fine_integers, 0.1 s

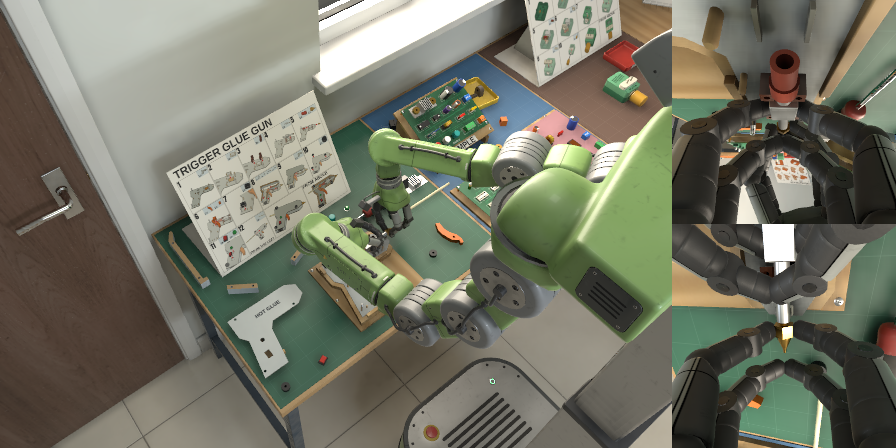R 507 12 788, -21 0 -98, 98 0 -21, 11, tips 18 -13 147, 18 14 147, -18 6 145, -18 -6 145. L 506 82 796, 1 -70 -71, 100 0 1, 13, tips 18 14 145, 18 -15 145, -18 -5 145, -18 4 145. Base. Camera -98 654 2009, 47 -35 -81, -61 -79 0
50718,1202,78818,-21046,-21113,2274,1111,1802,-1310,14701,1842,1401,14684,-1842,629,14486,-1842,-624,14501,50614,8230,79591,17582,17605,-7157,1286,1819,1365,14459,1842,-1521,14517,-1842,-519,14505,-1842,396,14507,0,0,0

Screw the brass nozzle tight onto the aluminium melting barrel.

50685,1278,78703,-22063,-21953,342,1225,1802,-1410,14701,1842,1501,14684,-1842,729,14486,-1842,-725,14501,50334,8188,78976,17598,17630,-7224,0,1806,-1416,12870,1742,2601,11916,-1842,3312,11571,-1842,-3424,11488,2,0,-1
